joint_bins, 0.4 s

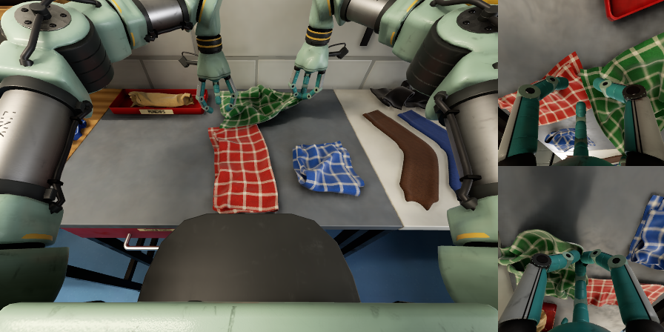R joints 107 17 -105 52 -109 111 13, 645 -171 879, 2 0 -100, -96 28 -2, 2, tips 0 -10 143, 6 4 142, -9 4 142. L joints 107 12 -105 56 -104 113 15, 603 94 870, -8 -2 -100, 98 18 -8, 44, tips 0 30 147, 27 -15 146, -26 -15 146. Torso joints 175. Base. Head 0 52. Camera 102 0 1204, 62 0 -79, 0 -100 0

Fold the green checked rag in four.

128 128 128 128 128 128 128 30 128 128 128 128 128 128 128 128 128 112 110 118 89 136 145 99 78 128 128 128 128 128 128 128 128 128 128 128 128 128 128 128
